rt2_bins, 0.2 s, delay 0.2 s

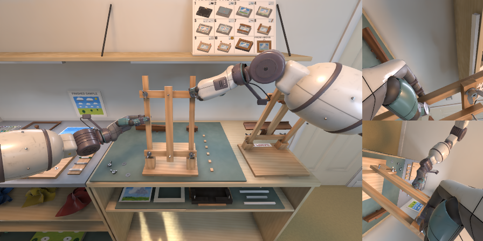R 773 -71 1248, 87 28 -42, -36 92 -14, 0, tips 29 55 100, 26 60 154, 9 55 93. L 794 159 1120, 6 -98 20, -96 0 27, 1, tips 22 -44 153, 24 -74 154, 9 -56 78. Base. Head 0 30. Camera 216 0 1445, 87 0 -50, 0 -100 0

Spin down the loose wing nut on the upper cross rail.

0 126 137 124 128 128 128 255 128 128 128 128 128 128 128 128 128 128 128 128 128 128 128 255 128 128 128 128 128 128 128 128 128 128 128 128 128 128
